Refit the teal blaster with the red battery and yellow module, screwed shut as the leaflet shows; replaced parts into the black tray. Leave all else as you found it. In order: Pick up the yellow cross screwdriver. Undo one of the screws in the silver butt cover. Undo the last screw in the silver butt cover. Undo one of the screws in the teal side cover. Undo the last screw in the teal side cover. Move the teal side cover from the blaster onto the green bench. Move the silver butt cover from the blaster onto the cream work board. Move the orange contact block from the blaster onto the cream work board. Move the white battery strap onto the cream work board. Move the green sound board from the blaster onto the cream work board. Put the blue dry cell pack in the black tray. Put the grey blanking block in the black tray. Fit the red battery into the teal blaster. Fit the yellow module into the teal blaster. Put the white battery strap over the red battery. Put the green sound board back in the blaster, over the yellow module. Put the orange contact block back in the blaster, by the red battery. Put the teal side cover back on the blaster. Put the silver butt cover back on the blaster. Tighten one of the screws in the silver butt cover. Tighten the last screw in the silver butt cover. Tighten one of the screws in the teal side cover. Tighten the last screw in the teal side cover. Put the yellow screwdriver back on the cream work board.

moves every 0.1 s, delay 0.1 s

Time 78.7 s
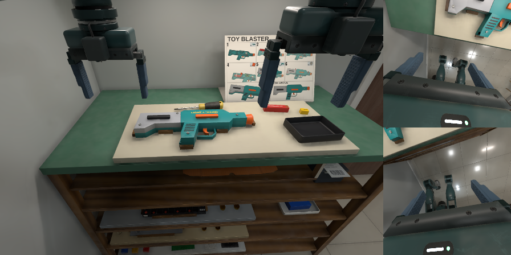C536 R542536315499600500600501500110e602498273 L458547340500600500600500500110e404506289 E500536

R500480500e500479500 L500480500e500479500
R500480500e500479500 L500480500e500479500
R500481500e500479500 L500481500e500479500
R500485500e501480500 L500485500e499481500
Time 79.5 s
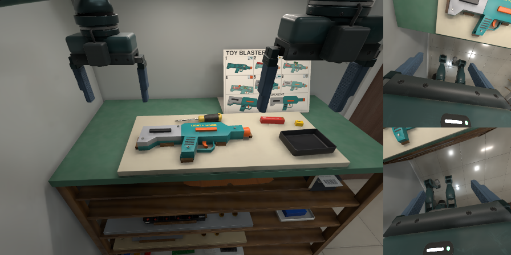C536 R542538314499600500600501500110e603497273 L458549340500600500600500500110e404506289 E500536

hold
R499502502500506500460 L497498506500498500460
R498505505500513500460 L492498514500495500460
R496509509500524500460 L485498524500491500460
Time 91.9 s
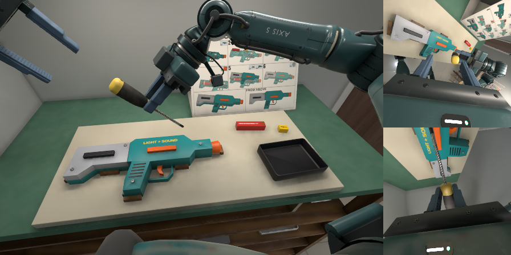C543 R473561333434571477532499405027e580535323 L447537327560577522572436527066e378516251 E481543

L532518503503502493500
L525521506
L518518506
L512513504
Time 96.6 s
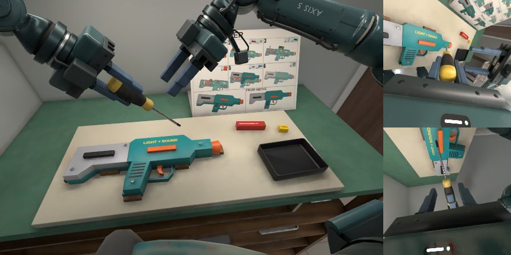C543 R490550336436574479531500405052e590532318 L468555329560577521578438506029e384520262 E481543

R556505496503503486500 L480498493520533516500
R561510495504504484500 L479498492520536517500e497499496
R563513494504504482500 L478498492520537517500e497499496
R563513493504504482500 L478498493519538517500e497499496
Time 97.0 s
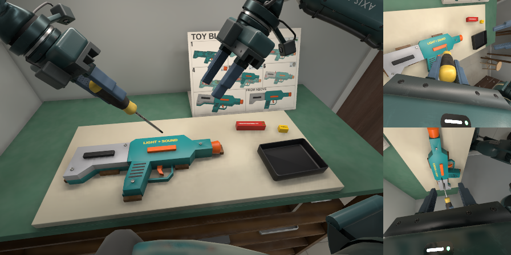C543 R515554334453587486525498403052e603531308 L459554326550585517578464449029e382521260 E481543

R563512493504505482500 L478498493517539516500e498500497
R564511494504505482500 L478498493516540516500e498500497
R565511494504504482500 L478498492515541515500e498501498
R564511494504504482500 L477498492514542515500e498501498
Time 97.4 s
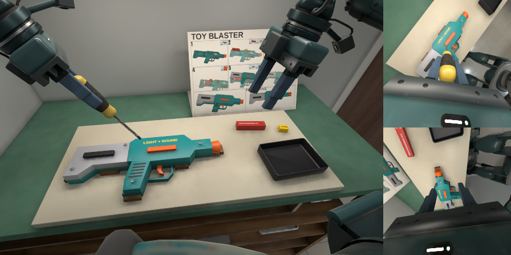C543 R538558331472596493519499402052e611532300 L451554323540591513546493412029e382521260 E481543

R561511494504504483500 L478498493512542514500e498500497
R557510494503504484500 L477498493511542514500e499499498
R543507495502503487500 L478497493510542513500e498501498
R528504497502502491500 L477497492509544513500e498501498
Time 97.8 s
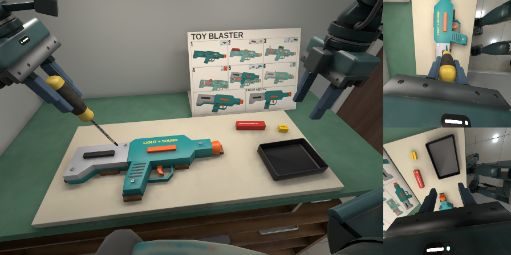C543 R563562329494600499513500401052e619536288 L441553320527596509486513402029e381521259 E481543

R513502499 L478498492506544512500e499499498
R505501500500500498500 L478498493505544512500e499499498
L478497493504544511500e499499498
L478497493503544510500e498500497
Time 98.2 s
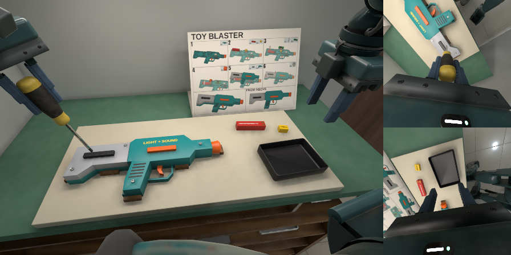C543 R568563328500600500512500401052e621537284 L432552317514599504428513431029e380521258 E481543

L479499493501542509500e498495495
L481502494500537509500e498492493
L486507495500527507500e498496495
L492512497500517504500
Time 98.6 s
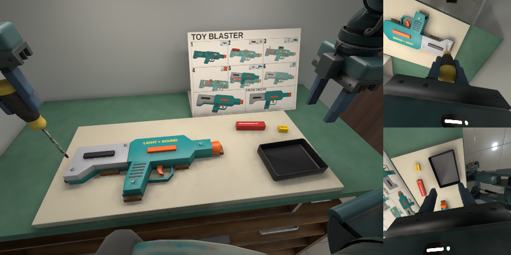C543 R568563328500600500512500401052e621537284 L423552315503600501402503481029e380519256 E481543

L497512499500508501500
L499510500
hold
L500502500
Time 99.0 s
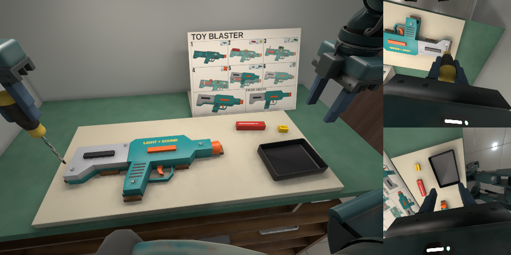C543 R568563328500600500512500401052e621537284 L422557314501600501400501492029e378521255 E481543

hold
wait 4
L500502500
L500504501
L500508502
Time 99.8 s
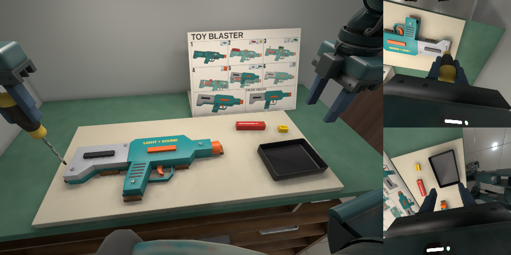C543 R568563328500600500512500401052e621537284 L422558314501600501400501492029e378522255 E481543

L501510502
L501510502
L501507501
L500508501
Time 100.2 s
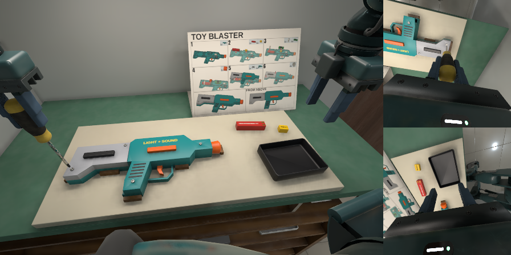C543 R568563328500600500512500401052e621537284 L422561315501600501400501492029e378523255 E481543

L500509500500498500500
L500507500500489500500
L500503499500478501500
L500503500500472500500e500496498
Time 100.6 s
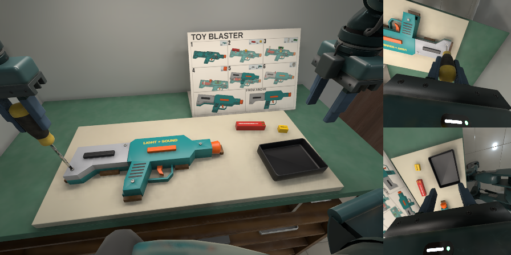C543 R568563328500600500512500401052e621537285 L422563315501600501403501477029e378524255 E481543

L500503500500471500500
L501503500500471500500
L501503500500471501500
L501503500500471500500
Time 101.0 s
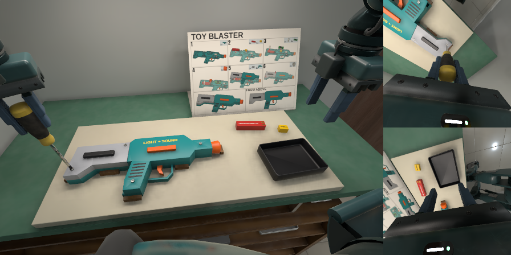C543 R568563328500600500512500401052e621537285 L422563315500600501418501443029e378523255 E481543

L500503500500471500500
L501503500500471500500e501496500
L501503501499471500500
L501503501499471500500
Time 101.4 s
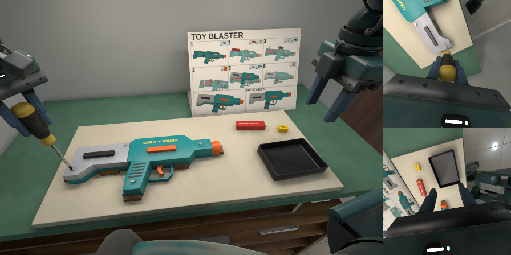C543 R568563328500600500512500401052e621537285 L423563315500600501448501415029e378522255 E481543

L501503500500471500500
L501503500500471500500e501495499
L500503501500471500500
L500503501500471500500
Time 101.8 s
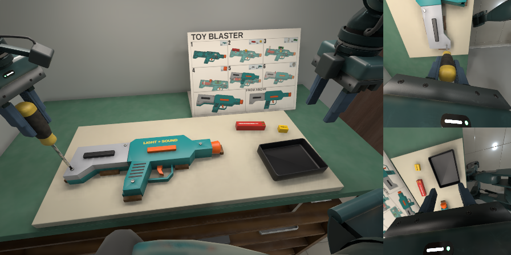C543 R568563328500600500512500401052e621537285 L423563315499600501487501401029e379520255 E481543

L500503501500469500500
L501503502500460500500
L501503502500451500500e503494501
L500503502500447500500
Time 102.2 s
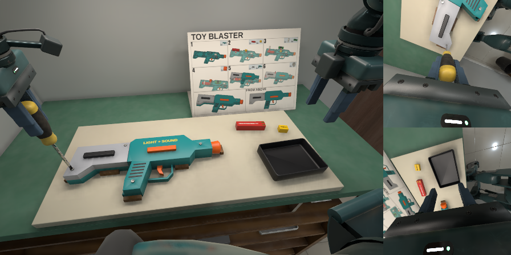C543 R568563328500600500512500401052e621537285 L424563316498600500546501411029e380518255 E481543

L500503502500445500500e502494500
L499503503500445500500
L499503503500446500500e503492500
L499503502500446500500
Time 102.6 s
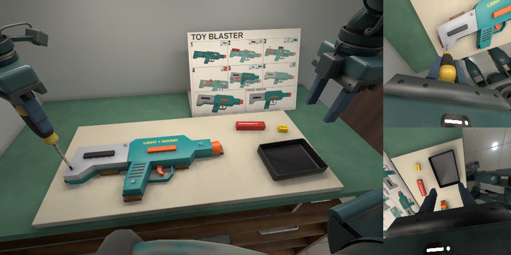C543 R568563328500600500512500401052e621537285 L424564316499600499592501461029e380516256 E481543

L498503502501446500500
L498503502501445500500e502494499
L497503502500446500500
L498503502500446500500
